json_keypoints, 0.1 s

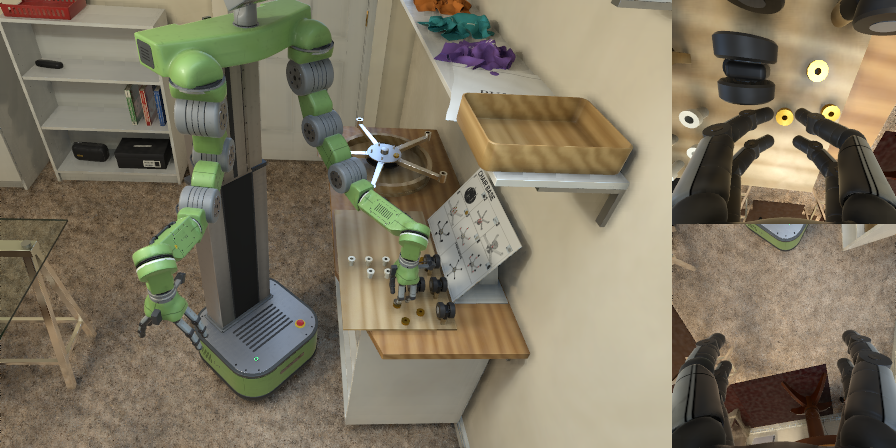R 326 -512 975, 0 0 -100, 86 52 0, 126, tips 18 -74 147, 18 74 147, -18 74 147, -18 -74 147. L 597 108 843, 0 0 -100, 80 -60 0, 23, tips 18 19 147, 18 -19 146, -18 -19 147, -18 19 146. Base. Camera 1054 -813 1978, -48 59 -65, 74 67 7
{"right": {"points": [325.9, -512.3, 1094.5, 263.1, -550.0, 974.6, 388.2, -474.4, 974.5], "thumb": [18.4, -73.8, 146.7], "index": [18.4, 73.7, 146.7], "middle": [-18.4, 73.7, 146.7], "ring": [-18.4, -73.7, 146.7]}, "left": {"points": [597.7, 108.3, 963.0, 614.4, 95.5, 843.0, 580.3, 121.3, 843.1], "thumb": [18.1, 19.3, 146.5], "index": [18.4, -19.4, 146.2], "middle": [-18.4, -19.3, 146.8], "ring": [-18.4, 18.7, 146.5]}, "base": [0.0, 0.0, 0.000]}

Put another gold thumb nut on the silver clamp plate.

{"right": {"points": [326.0, -512.1, 1094.5, 263.3, -549.9, 974.6, 388.3, -474.3, 974.5]}, "left": {"points": [596.9, 107.4, 944.3, 612.4, 93.1, 824.2, 580.4, 122.1, 824.3], "thumb": [19.0, 18.9, 146.7], "index": [18.4, -19.8, 146.4], "middle": [-18.4, -19.1, 146.4], "ring": [-18.4, 18.8, 146.4]}, "base": [0.0, 0.0, -0.001]}
